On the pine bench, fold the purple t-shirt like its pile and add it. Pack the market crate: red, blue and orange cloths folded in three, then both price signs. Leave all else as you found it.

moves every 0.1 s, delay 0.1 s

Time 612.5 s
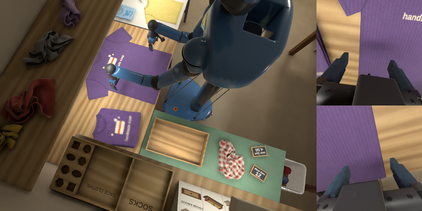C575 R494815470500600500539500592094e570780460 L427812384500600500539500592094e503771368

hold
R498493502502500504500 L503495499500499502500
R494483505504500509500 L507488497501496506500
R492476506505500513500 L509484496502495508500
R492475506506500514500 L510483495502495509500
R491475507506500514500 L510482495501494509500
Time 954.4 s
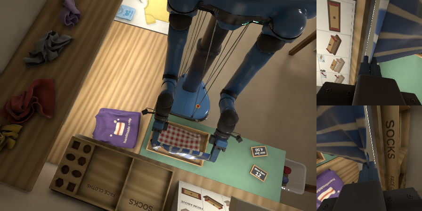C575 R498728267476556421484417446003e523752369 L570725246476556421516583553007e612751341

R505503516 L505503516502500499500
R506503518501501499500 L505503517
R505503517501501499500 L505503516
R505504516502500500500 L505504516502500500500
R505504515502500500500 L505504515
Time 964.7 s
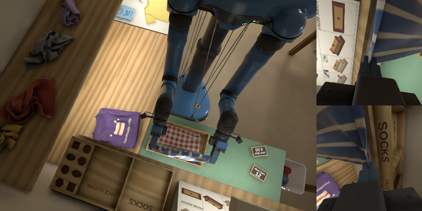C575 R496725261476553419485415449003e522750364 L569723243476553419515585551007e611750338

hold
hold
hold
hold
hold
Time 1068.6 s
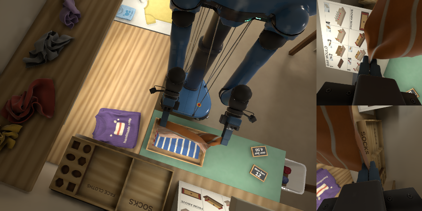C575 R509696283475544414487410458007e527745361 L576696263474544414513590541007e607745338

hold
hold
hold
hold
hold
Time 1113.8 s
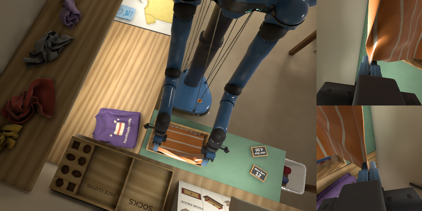C575 R500772261480574435478432430007e527748377 L572774240480573435521568570007e618747349

R506501519502500499500 L506501519502500499500
R506501518502499499500 L506501518502500499500
R505501518502499499500 L506501518502500500500
R505501519502500499500 L506501518502499500500
R506501519503500499500 L506501519503499499500
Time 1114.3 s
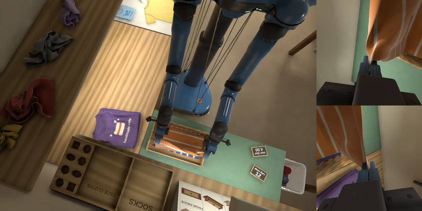C575 R503773272482576438478435427007e528752384 L575775250481576438522565573007e621752356

R506503518503500500500 L506503518503500499500
R505506518503500500500 L505506518503500499500
R505509517503500499500 L505509517503500499500
R505511517503500499500 L505511517503500499500
R505512517503500499500 L505512517503500499500
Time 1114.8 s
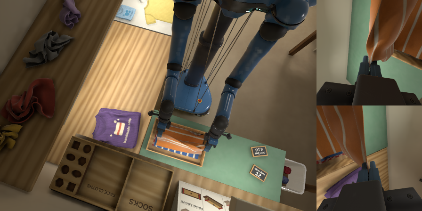C575 R506776282483580442478439424007e530756391 L578778260483580442523560576007e623755363

R505513517503500499500 L505513517503500499500
R505513516503500499500 L505513517503500499500
R505513516503500499500 L505513517503500499500
R505514517503500499500 L505513516503500499500
R505513516503500499500 L505513516503500499500
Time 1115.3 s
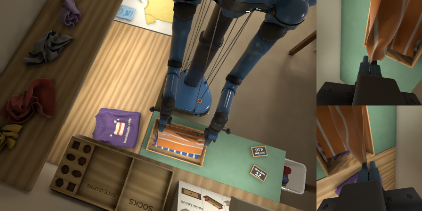C575 R509783291484583447476444420007e532758398 L581785270484583447524556580007e626758370

R505512516503500499500 L505513516503500499500
R505512516503500499500 L505512515503500499500
R505513516503500499500 L505512516503500499500
R505512515503500499500 L505513516503500500500
R505513515503500499500 L505513515503500500500
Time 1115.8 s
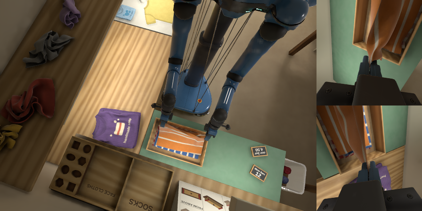C575 R511790300486586451475449417007e533760405 L583792278485586451525551582007e629760376

R505513515 L504513515503500499500
R504514515502500499500 L504514515503500499500
R504513514503500499500 L504513514502500499500
R502508509 L503507509
R501502503 L501502503
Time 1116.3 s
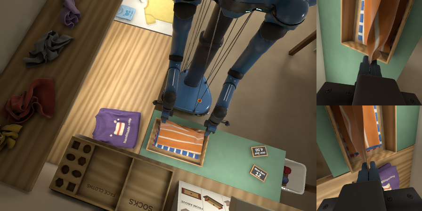C575 R514798308487588455475453415007e534762411 L586799286487588455525547585007e632761381

hold
hold
hold
hold
hold
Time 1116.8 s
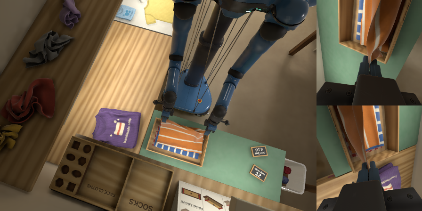C575 R514798308487588455475453415007e534762411 L586799286486588455525547585007e632761381

hold
hold
hold
hold
hold
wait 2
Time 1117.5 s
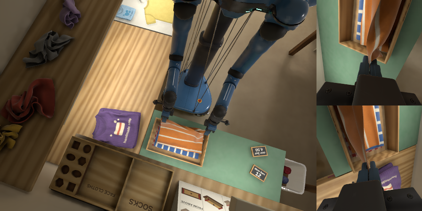C575 R514798308487588455475453415007e534762411 L586799286486588455525547585007e632761381

hold
hold
hold
hold
hold
hold
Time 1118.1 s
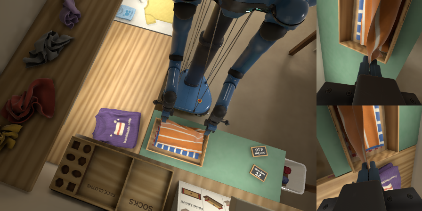C575 R514798308487588455475453415007e534762411 L586799286486588455525547585007e632761381

hold
hold
hold
hold
hold
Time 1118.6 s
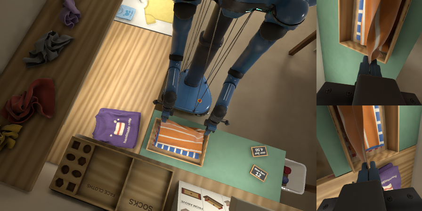C575 R514798308487588455475453415007e534762411 L586799286486588455525547585007e632761381

hold
hold
hold
hold
R500508500502500500500 L500507500502500499500
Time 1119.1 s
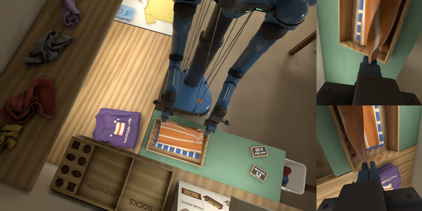C575 R514798308487588455475453415007e534762411 L586799286486588455525547585007e632761381

R500515501503500499500 L500514500504500499500
R500517500504501499500 L500515500505500499500
R500516499504501499500 L500514500504500499500
R499514497503500499500 L499513498503500499500
R498513495 L498511495502500499500
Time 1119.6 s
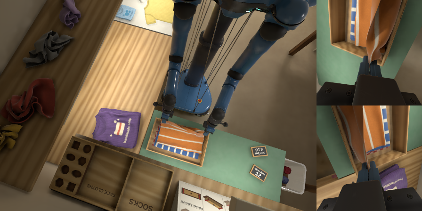C575 R514806307488591461473460413007e534761408 L585807286488592462526540588007e630761378

R497512491501500500500 L497510491502500499500
R497511489502500500500 L497510489
R496511487 L496509487501500500500
R496511487502500499500 L496510487502500500500
R496510488 L497509487
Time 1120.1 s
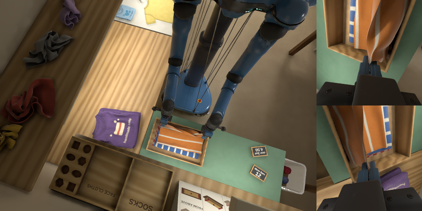C575 R512813301489593464473463411007e532759401 L583813280489593465527537589007e627759371

R496509488501500500500 L497509488501500500500
R496509488501500500500 L496509489501500499500
R496508488 L496509488501500499500
R496508488501500499500 L496509488
R496509488 L496509487501500500500
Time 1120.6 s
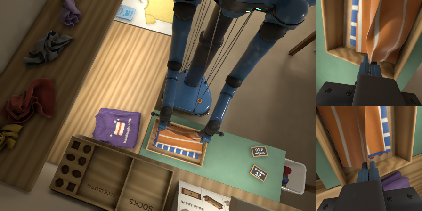C575 R510818294490594466473465410007e530756392 L581818273490594466527535590007e623755363

R497510488501500500500 L496510488
R497510488 L497510489501500500500
R497510488 L497510489
R496511489 L497510489
R496511490 L497511489
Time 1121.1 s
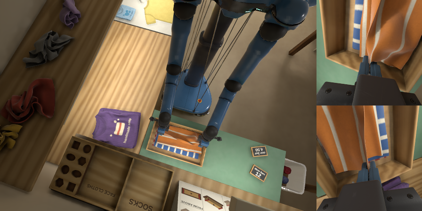C575 R508824287490594467473466410007e528752383 L580824266490594468527534590007e620751355

R497510490 L497511490
R498506494 L498506494
hold
hold
hold
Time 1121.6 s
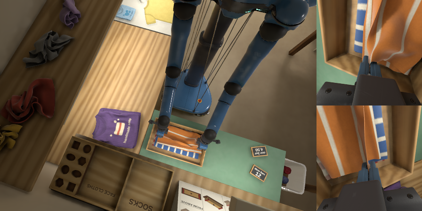C575 R507827285490594467473466410007e527749379 L579827263490594468527534590007e618748351

hold
hold
hold
R499501499
hold
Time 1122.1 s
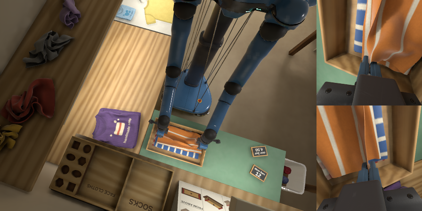C575 R507828285490594467473466410007e527749379 L579827263490594468527534590007e618748351

R500499500
hold
hold
hold
hold
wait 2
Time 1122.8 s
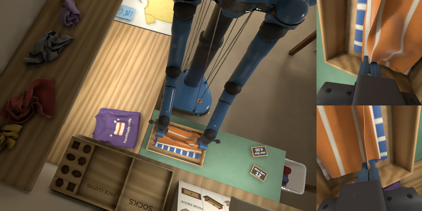C575 R506827284490594467473466410007e527749379 L579827263490594468527534590007e618748351

hold
hold
hold
hold
hold
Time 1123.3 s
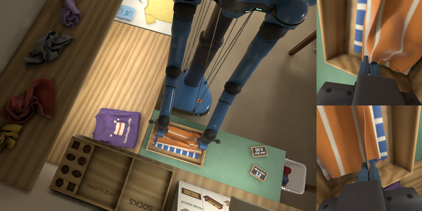C575 R506827285490594467473465410007e527749379 L579827263490594468527534590007e618748351

hold
hold
hold
hold
hold
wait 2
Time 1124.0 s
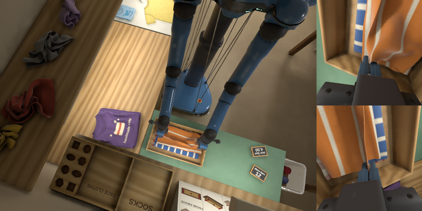C575 R506827285490594467473466410007e527749379 L579827263490594468527534590007e618748351

hold
hold
hold
hold
hold
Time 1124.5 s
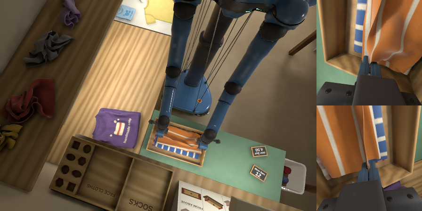C575 R506827285490594467473466410007e527749379 L579827263490594468527534590007e618748351

hold
hold
hold
hold
hold
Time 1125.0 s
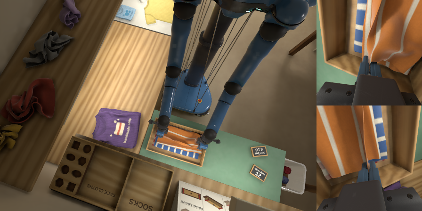C575 R506827285490594467473466410007e527749379 L579827263490594468527534590007e618748351

hold
hold
hold
hold
hold
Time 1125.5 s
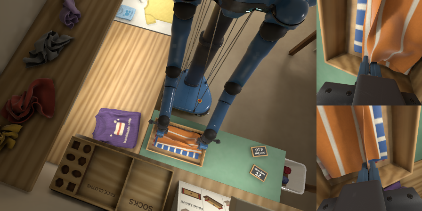C575 R506827285490594467473466410007e527749379 L579827263490594468527534590007e618748351

hold
R502501499 L501501496499500500500
R504503497499500500500 L502503492
R505504495 L503504491498501501500
R505503496499500500500 L503503491
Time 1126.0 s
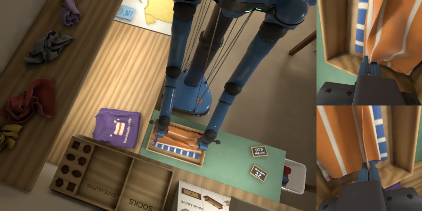C575 R508828284490594466473465410007e528748378 L579828261490594467527535590007e618747348

R505503496498499501500 L503503491498500500500
R504503497 L502502492
R503502498499500500500 L501501495
hold
R500499500
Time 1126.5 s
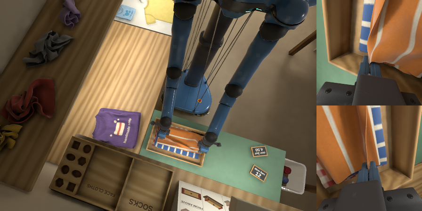C575 R510830282489593464474463411007e528748377 L580830257489593464527537589007e617744345

hold
hold
hold
hold
hold
hold
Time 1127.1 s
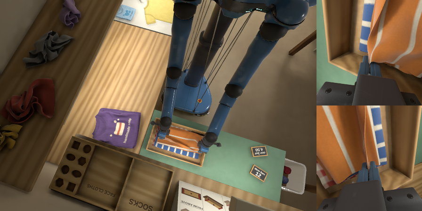C575 R510830282489593464473463411007e528748377 L580830257490593464527537589007e617744345

hold
hold
hold
hold
hold
